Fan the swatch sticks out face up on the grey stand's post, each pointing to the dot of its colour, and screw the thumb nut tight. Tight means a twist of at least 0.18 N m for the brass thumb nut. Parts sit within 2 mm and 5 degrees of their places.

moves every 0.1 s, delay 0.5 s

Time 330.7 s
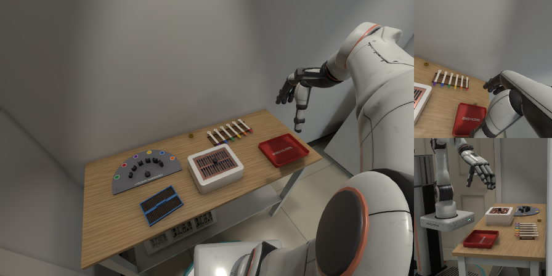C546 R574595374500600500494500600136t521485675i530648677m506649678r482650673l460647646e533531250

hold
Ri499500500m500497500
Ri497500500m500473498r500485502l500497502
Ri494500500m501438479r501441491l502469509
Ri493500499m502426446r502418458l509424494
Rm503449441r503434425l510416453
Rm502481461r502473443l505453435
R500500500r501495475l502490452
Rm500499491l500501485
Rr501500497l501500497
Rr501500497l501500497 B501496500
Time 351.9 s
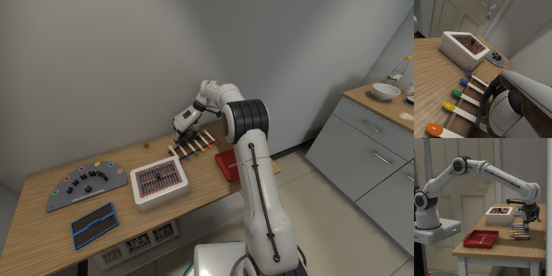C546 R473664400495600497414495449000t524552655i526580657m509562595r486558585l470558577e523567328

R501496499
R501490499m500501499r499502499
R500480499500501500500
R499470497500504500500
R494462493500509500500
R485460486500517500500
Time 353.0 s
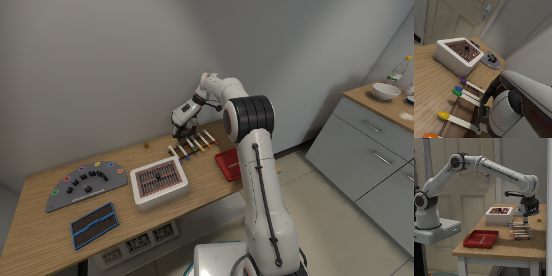C546 R472652399495600497411495455000t524552655i526580657m509564589r485561579l469560572e523560323

R455497467501526501500
R456498468501525501500
R462498472501521501500
R467499476501519501500
R471500479502516501500
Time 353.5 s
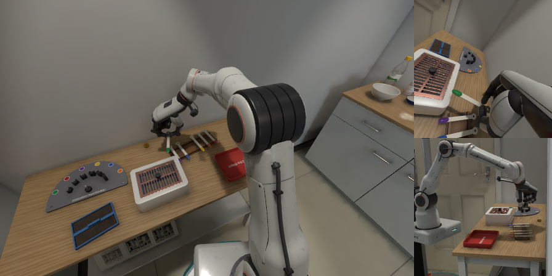C546 R453639385496600499400496499000t524552655i526580657m509564589r485561579l469560572e522542299

R475499482502514501500
R478498485501512500500
R480499486501511500500
R480500486501511500500
R480499486500511501500
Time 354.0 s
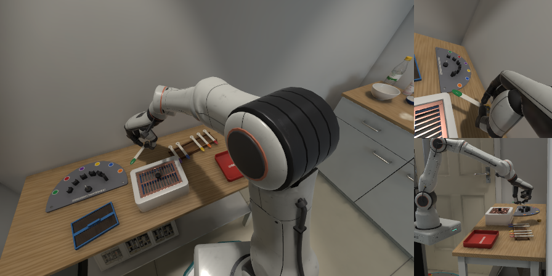C546 R431639370496600501409496542000t524552655i526580657m509564589r485561579l469560572e521535282

R480499487500511501500
R480499487501511500500
R480499487501511500500
R478499485500513500500
R474499483500515500500t502510495
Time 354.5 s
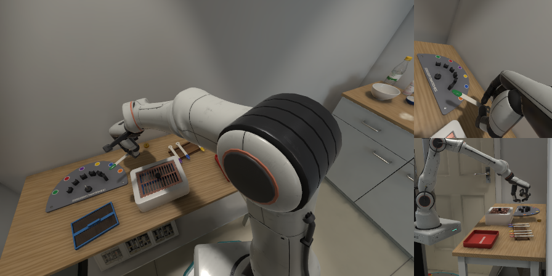C546 R418639362496600503422495562000t524552655i526580657m509564589r485561579l469560572e518534277

R469499480501517500500
R464500478501520500500
R458502474500523500500
R455506472500525500500
R456511473500525499500
